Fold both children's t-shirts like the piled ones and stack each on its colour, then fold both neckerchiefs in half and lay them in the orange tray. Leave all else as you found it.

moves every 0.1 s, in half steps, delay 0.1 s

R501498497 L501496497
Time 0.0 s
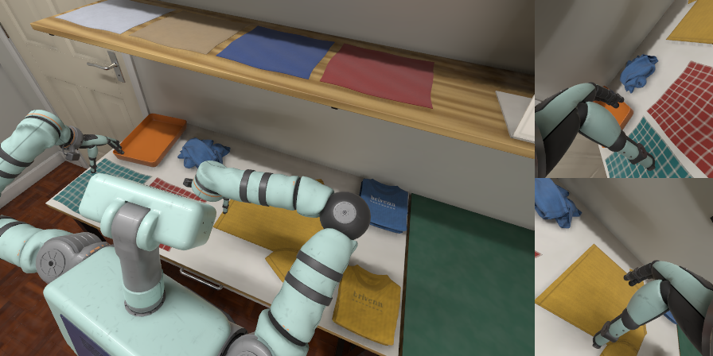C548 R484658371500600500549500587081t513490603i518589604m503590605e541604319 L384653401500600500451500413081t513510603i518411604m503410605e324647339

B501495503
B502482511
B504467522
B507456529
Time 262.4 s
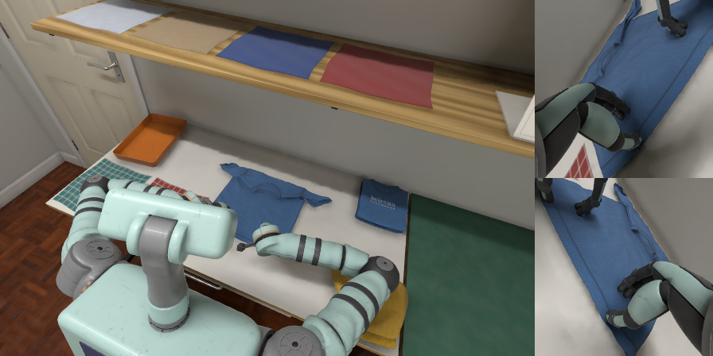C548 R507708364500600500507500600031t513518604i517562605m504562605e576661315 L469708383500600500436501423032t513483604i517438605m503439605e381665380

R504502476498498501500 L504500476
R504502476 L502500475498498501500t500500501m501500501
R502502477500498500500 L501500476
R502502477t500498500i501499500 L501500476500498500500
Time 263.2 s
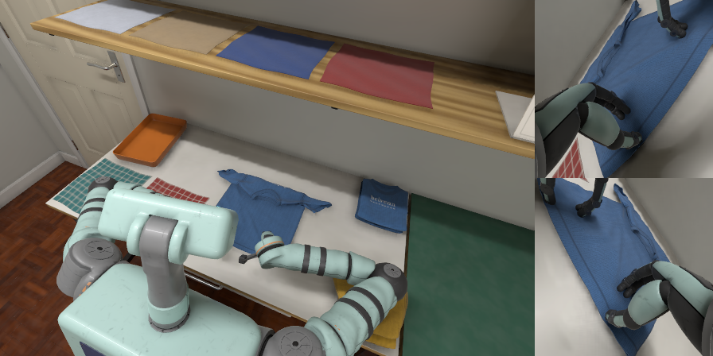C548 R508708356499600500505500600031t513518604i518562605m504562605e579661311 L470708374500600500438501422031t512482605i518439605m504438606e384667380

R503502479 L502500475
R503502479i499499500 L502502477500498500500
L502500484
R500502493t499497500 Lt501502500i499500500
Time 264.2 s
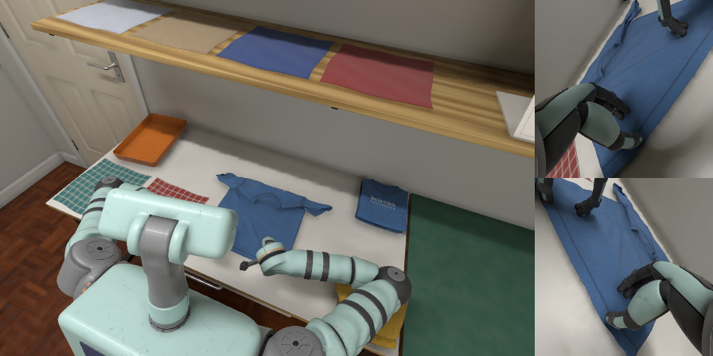C548 R509708352500600500504500600034t512515604i517561605m503561605e581660309 L471708370500600500439500421032t513483605i517439605m503439605e388668381

R504464507t501502500i500501500m500500499 L503466505t500499500
R513466520m501500499 L509466521m500501500
R528472546500502500500t500502500 L522470548500502500500
R538474566 L529474567500504500500t499500500
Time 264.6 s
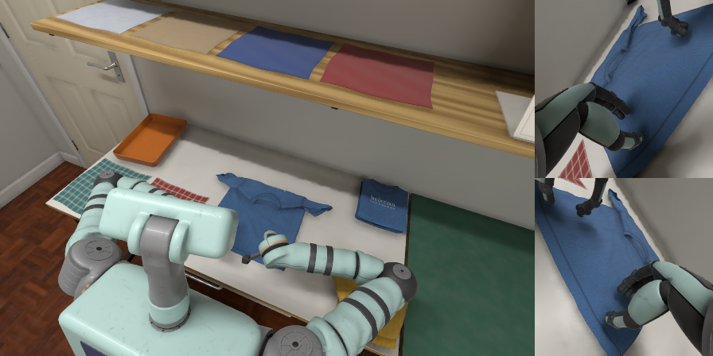C548 R511702355500600500503500600033t513516605i517561605m503561605e582655309 L472701373500600500439500421032t513483605i517439605m504438605e388663383

R544474571 L530474571500504500500
R544474571 L532474570502504499500
R543474570 L530474569502504499500
R540480565 L527480563
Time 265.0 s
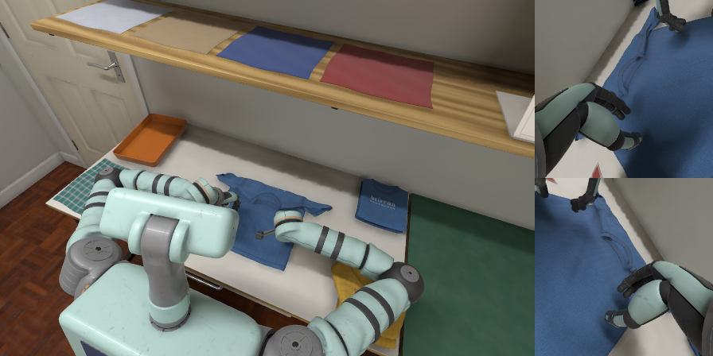C548 R520696371499600499504501600032t513517605i517562605m504561605e583652308 L479696388500600499436499423031t513483605i517439605m504439605e390660384

R536492555 L523490554502502499500
R532498549 L519500547502504499500
R529500548 L518502546
R530502550 L518500546502502499500
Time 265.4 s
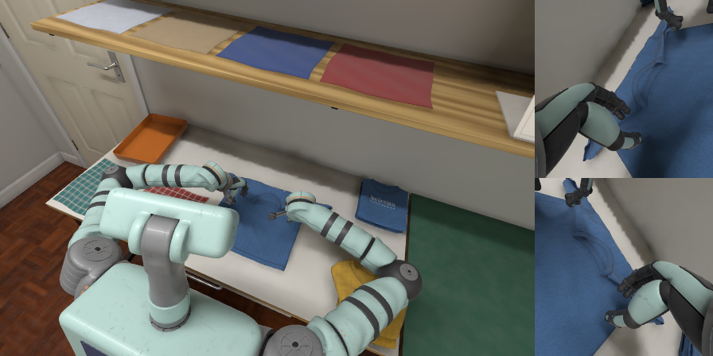C548 R529694384499600499504501600032t513517605i517562605m504561605e582652309 L484694402500600499434499425031t513483605i517439605m504439605e395660385

R532502549 L520500545502504499500
R523500535 L515500533
R510498515 L507500514
hold
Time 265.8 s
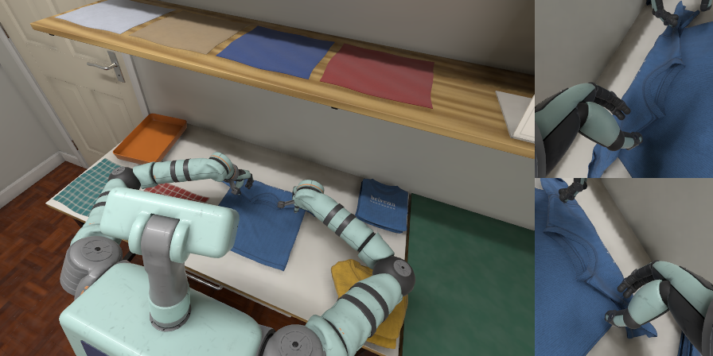C548 R535695395499600499504501600032t513517605i517562605m504561605e580653312 L488695411500600499433500426031t513483605i517439605m504439605e399661386

L498496497
hold
hold
hold
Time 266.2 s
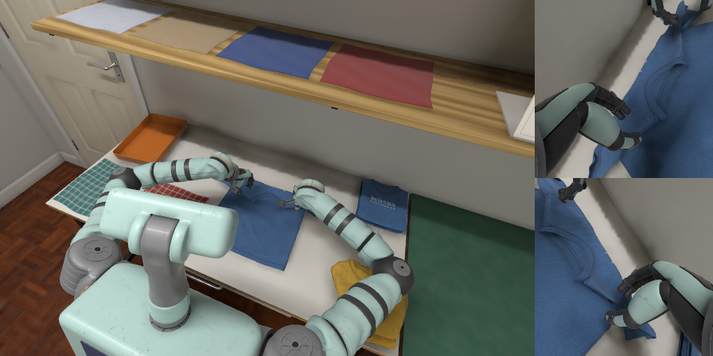C548 R535695395500600500504500600032t513517605i517562605m504561605e580653312 L488695412500600500433500426031t513483605i517439605m504439605e399661386

L499498498
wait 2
R496510512500498500500 L501510509500502500500
R493524526500494500500 L503524522
R492528532500490500500 L501530528500502500500
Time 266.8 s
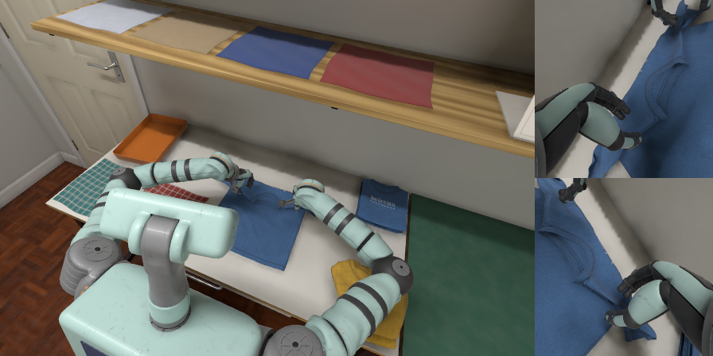C548 R535696396500600500503500600032t513517605i517562605m504561605e579654313 L489696413500600500432500426031t513483605i517439605m504439605e399662386

R492528532500490500500 L503528527500504500500
R491528530502492499500 L502528525
R491524527502492499500 L503526522503502501500
R495518515 L503518512
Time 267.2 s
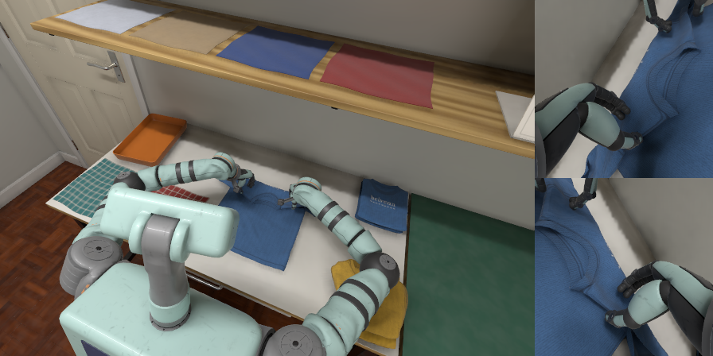C548 R533704405500600499496501600032t513517605i517562605m504561605e574660319 L489705420500600499431499428031t513483605i517439605m504439605e401667385

R499510503 L499510503
R501506497 L499506498
R501506497 L498506497
R499504498
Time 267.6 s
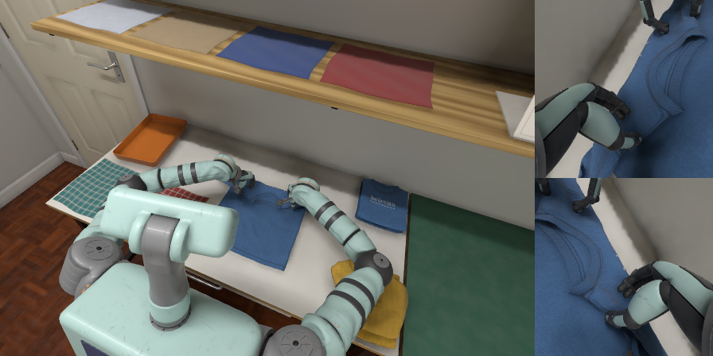C548 R533707406500600500494500600032t513517605i517562605m504561605e573661319 L490707421500600500430500428031t513483605i517439605m504439605e402668385

hold
Lm499500500
hold
Rt500503500i500498500m500498500 Lt500497500i500503500m500503500
R500498500t500506500i500495500m500496500 L500500500t500495500i500505500m500505500
R499498503m500496500 L503500501t500495500
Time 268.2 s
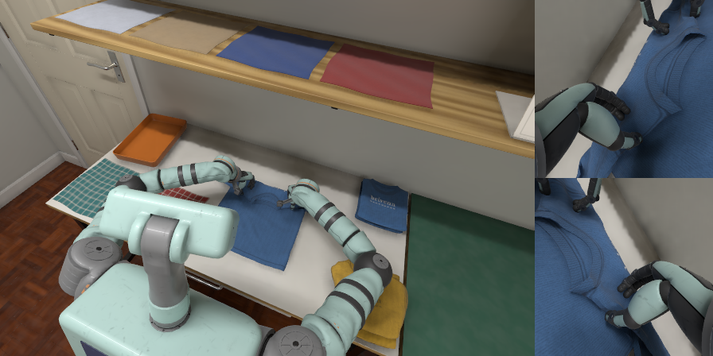C548 R533708406500600500494500600031t513518605i517561605m504561605e573662319 L490708421500600501430500428030t512482605i517439605m503439605e401669384

R499496503t500505500i500495500m500496500 L504498502t500495500i500505500m500505500
R499498503t500505500i500495500m500496500 L504498502t500495500i500505500m500505500
R499498503t500505500i500495500m500496501 L503500501t500495500i500505500m500505500
R499498503t500506500i500495500m500496501 L503500501t500495500i500505500m500505500
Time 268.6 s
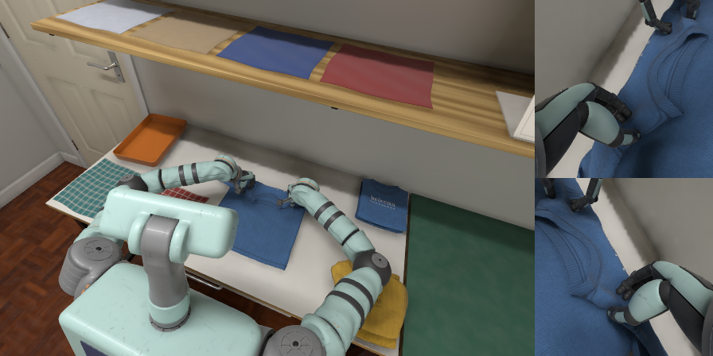C548 R533708407500600500494500600020t513523605i517555605m504556605e572662320 L490708422500600500430500428019t513477605i517445605m503446605e402668385

R499498503t500506500i500495500m500495500 L503500501t500494500i500505500m500505500
R499498503t500506500i500494500m500494500 L504500502t500493500i500506500m500505500
R499498503t500507500i500494500m500494500 L504500502t500493499i500506500m500505500
R499498503t500507499i500494499m500494499 L504500502t500491499i500507500m500505500
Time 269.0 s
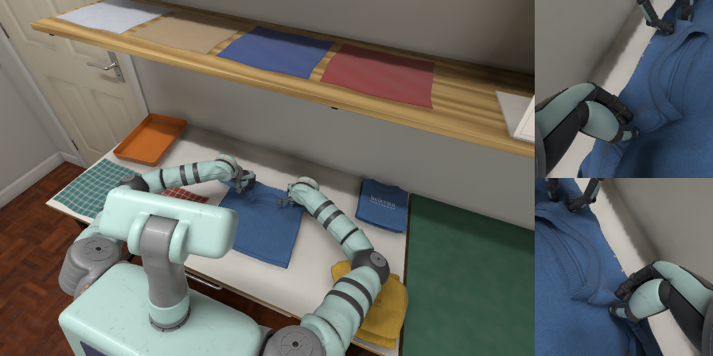C548 R533708408500600500494500600009t513528605i517550606m504550606e572662320 L491708423500600501430500428010t513473606i517450606m503451605e403669385

R498500504t499509499i500493499m500494499 Lt500496499i500507499m500506500
R499500506t499505499i500493499m500494499 L501500502i500508498m500506500
Rt499504499i500493499m500494500 L501500502i500508498m500507499
Ri500493498m500494499 Lt500488497m500504498
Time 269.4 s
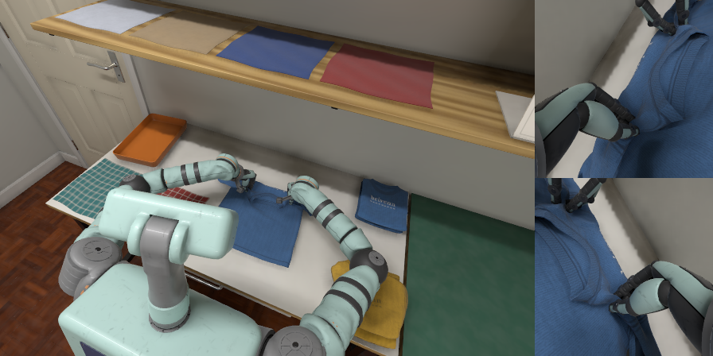C548 R532707409500600500494500600003t513530606i518545606m504545606e571662321 L492708423500600500430500428003t513473606i518457606m503457606e404668385

Rt500507498i500495499 Lt502472489i498515493m501508495
Rt501524492i498488495m500494496 Lt505459478i497523487m501512492
Rt504538482i497479489m501489493 Lt506455473i496526484m501513492
Rt506547471i497472482m501485490
hold
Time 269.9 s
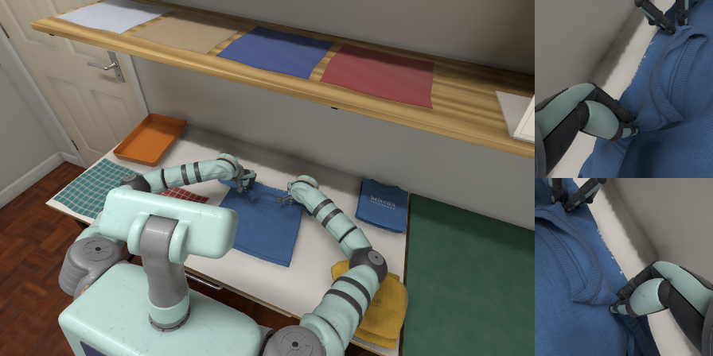C548 R532707409500600500494500600001t512530606i516543606m502543606e571662321 L492708423500600500430500428000t514471606i518458605m504459605e404668385

Ri497471483 Li496527483m501514491
hold
hold
R499488496503504501500m500485491e503490501 L499488498501498497500t506456473
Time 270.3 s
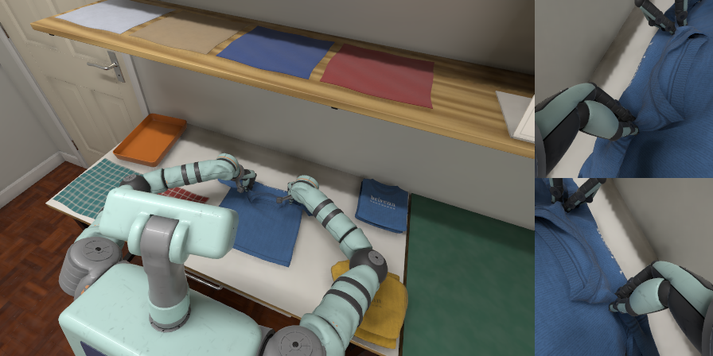C548 R533707409500600500494500600000t514530606i518543606m504543606e571662321 L492708423500600500430500428000t513471606i518459605m503459605e404668385

R501476494504508499500 L499474498502494496500
R501468494507508500500 L499468498505494497500
R501466494507508500500 L498466497505494497500
R501468494504508499500 L499468496505492497500
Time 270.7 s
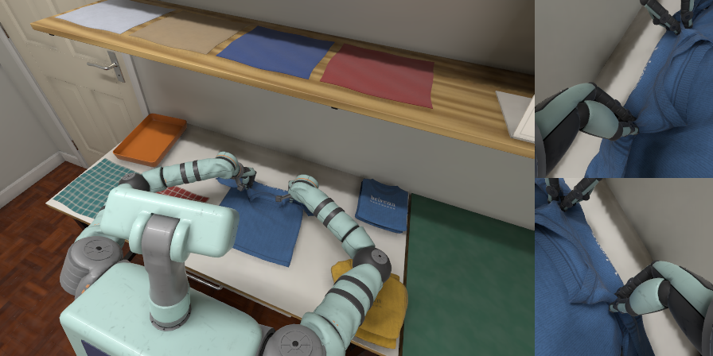C548 R533704409500600503499497600000t513530606i518543606m504543606e572659320 L492704424502600502433503426000t513471606i518459605m503460605e404667385

R501468494504510499500 L499470496505492497500
R501468494506510501500 L498470497505494497500
R501472494506508501500 L499470498504494495500
R499482496 L499480498
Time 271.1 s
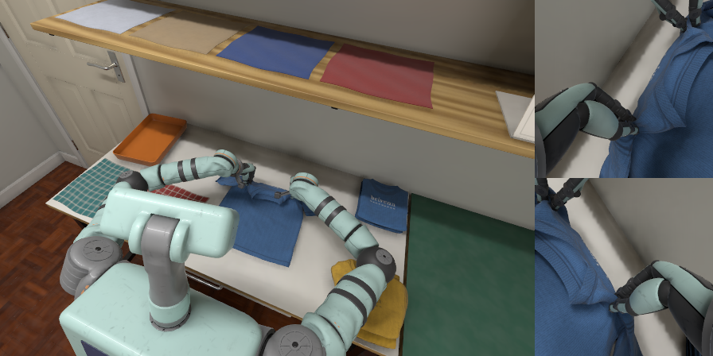C548 R533696408500600508507492599000t513530606i518543606m504543606e574656319 L492697423505600506437508422000t513471606i518459605m503460605e403664386

hold
hold
hold
hold
L501496497
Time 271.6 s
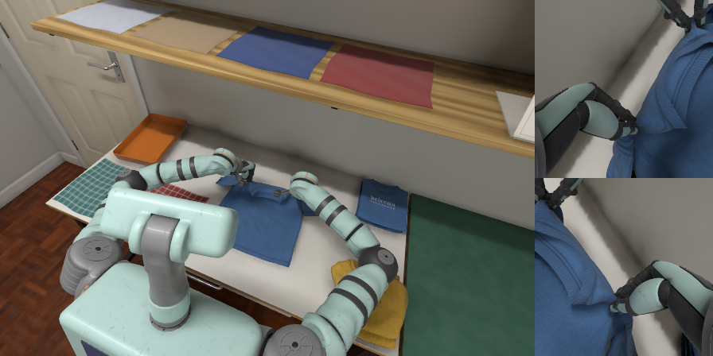C548 R533695408500600508508492599000t513530606i518543606m504543606e574655319 L492695423506600507438509422000t513471606i518459605m503460605e402664386

hold
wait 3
R499482498494504499500 L499482498495498503500
R499468498488508500500 L500468500491494508500
R501462497487510502500 L500462500489492509500
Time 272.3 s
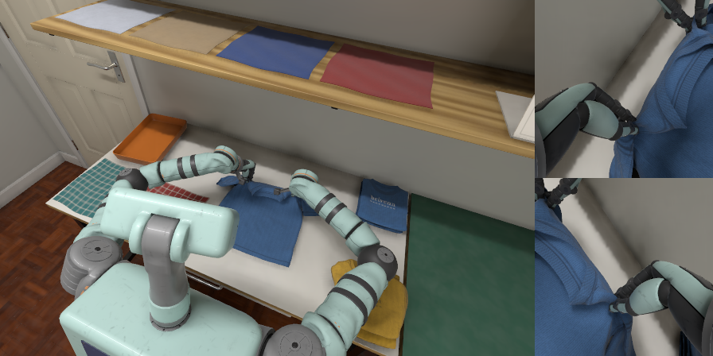C548 R533693408500600505510495599000t513530606i518542606m504543606e573654320 L492693424504600504439505421000t513471606i518459605m503460605e403663386

R501462497485510503500 L498462501487492509500
R501462497485510503500 L498464501487494509500
R501464497487508502500 L500464500489494509500
R499464498487508502500 L500464500489494509500
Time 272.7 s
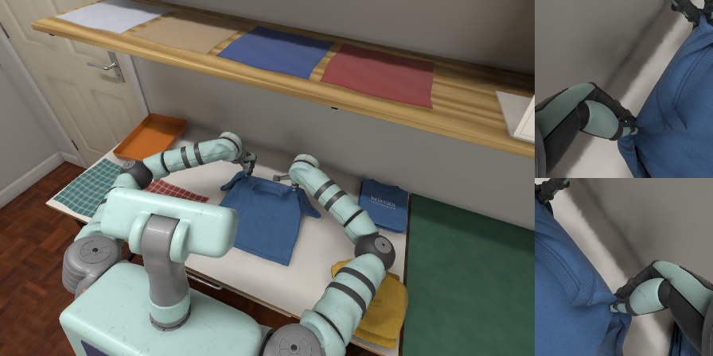C548 R534685408498600494517506598000t513530606i518542606m504543606e570648323 L492686424497600494444494418000t513471606i518459605m503460605e408656388

R499464498487508502500 L500466500490494507500
R501476497491506501500 L500478500493496504500
L499490498
hold
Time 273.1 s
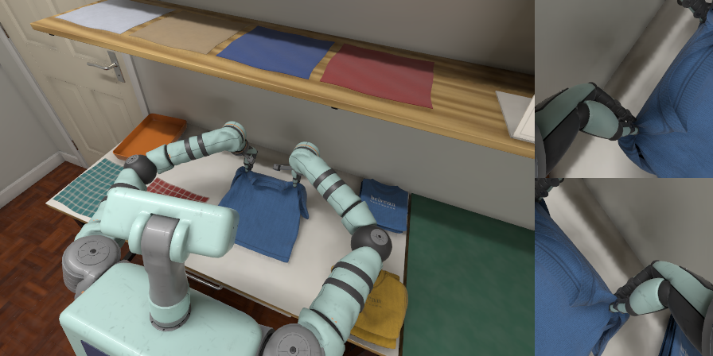C548 R534680407497599486522514597000t513530606i518542606m504543606e567642326 L492680424492599488447486416000t513471606i518459605m503460605e413650388

R499498498 L499496498
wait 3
R496494498502492496500 L498496497507508503500
R491492497505486492500 L494494494512518504500
R489492498506484491500 L492492495515522505500
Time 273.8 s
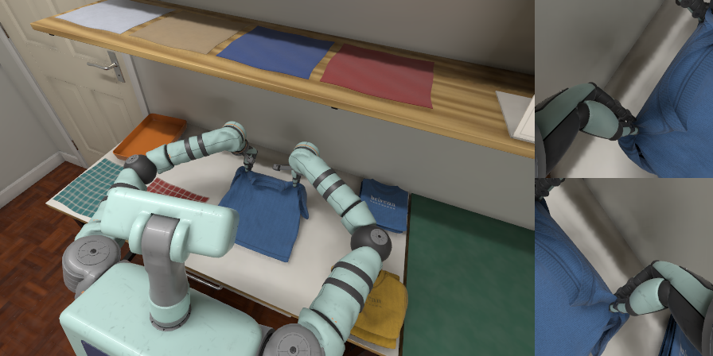C548 R533680408498599487519513597000t513530606i518542606m504543606e567642326 L492680424491599490445487418000t513471606i518459605m503460605e412650388

R489492498506484491500 L491492497515522505500
R491492497506486491500 L492494495513522506500
R491492497506486491500 L492494495513522506500
R489492498505484490500 L492494495513522506500
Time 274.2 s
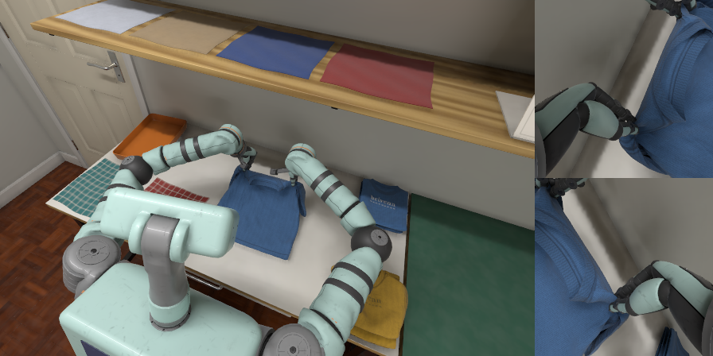C548 R531679408508599492507507599000t513530606i518542606m504543606e568643326 L490679424487599505430494429000t514471606i518459605m503460605e408651388

R488492496505484490500 L492492495513522506500
R488492496506484491500 L491492494513520506500
R491492497506484491500 L491494494515520505500
R491492497506484491500 L492494495515522505500
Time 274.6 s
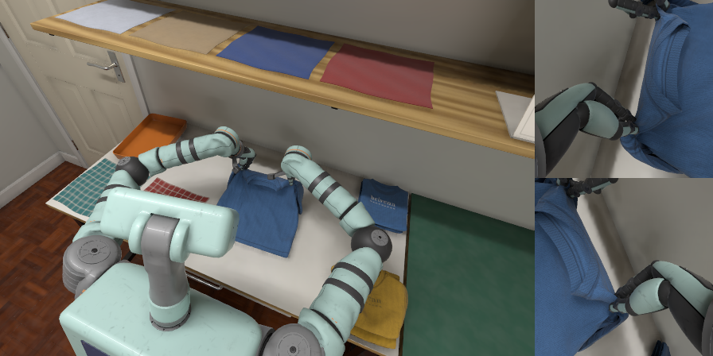C548 R529678408515599497497503600000t513530606i518542606m504543606e568643326 L488678424484597516421497439000t514470606i518459605m503460604e406652388

R491492497505486492500 L492494495512520504500
R495494496504492495500 L497494495507512503500
R498496497 L499496498
R501498497500500500500
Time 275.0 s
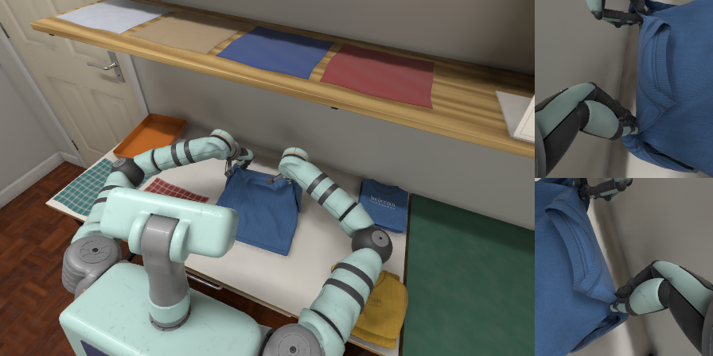C548 R528677408520598503487500599000t514530606i518542606m504543606e568643326 L487678424485595527413500450000t514470606i518458605m503460604e403653388

hold
hold
hold
R510496493 L509504492
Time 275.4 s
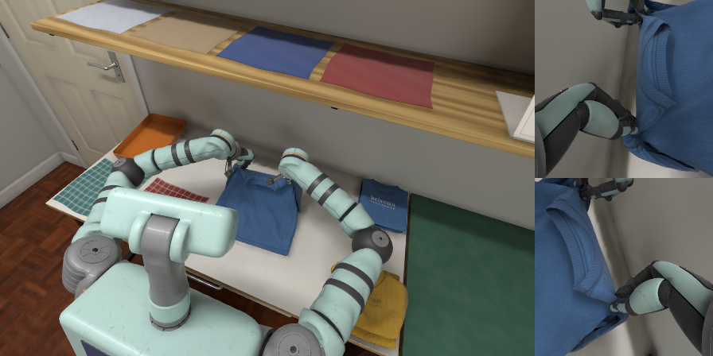C548 R528677408520598503487500599000t514530606i518542606m504543606e568643326 L487678424484595527413500450000t514470606i518458605m503461604e403653388

R520496490 L518512488
R523496487 L522514486
R521496489 L522514486
R521496489 L520514487
